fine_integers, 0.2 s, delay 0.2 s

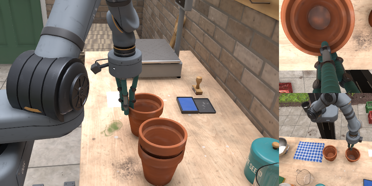R 398 337 118, 7 2 -100, 69 -72 3, 14. Camera 286 -400 610, 17 85 -50, 98 -17 5
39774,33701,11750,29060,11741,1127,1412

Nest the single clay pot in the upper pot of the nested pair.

39888,33586,20133,29013,11735,1426,32
